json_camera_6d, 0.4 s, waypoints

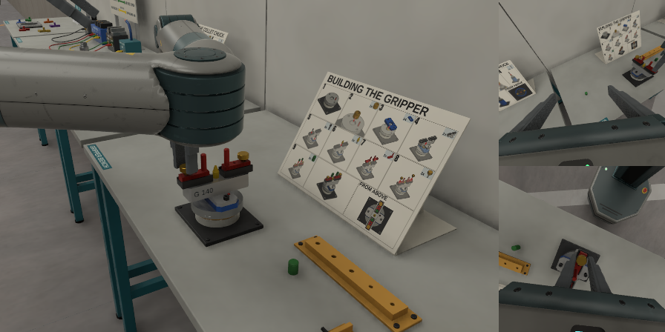R -131 -3 926, 0 90 43, -72 -30 62, 29. L -418 -391 1175, 74 53 42, 15 47 -87, 128. Base. Camera 1353, 0 -90 -43
{"right": {"position": [-0.131, -0.003, 0.926], "rotation": [-0.692, 0.310, -0.652, -0.722, -0.301, 0.624], "gripper": 0.029}, "left": {"position": [-0.418, -0.391, 1.175], "rotation": [0.659, -0.705, -0.261, 0.155, 0.467, -0.871], "gripper": 0.128}, "base": [0.000, 0.000, 0.000]}

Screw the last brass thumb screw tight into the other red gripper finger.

{"right": {"position": [-0.131, -0.003, 0.926], "rotation": [0.028, 0.430, -0.902, -1.000, 0.010, -0.026], "gripper": 0.029}, "left": {"position": [-0.418, -0.390, 1.175], "rotation": [0.659, -0.705, -0.262, 0.155, 0.468, -0.870], "gripper": 0.128}, "base": [0.000, 0.000, 0.000]}
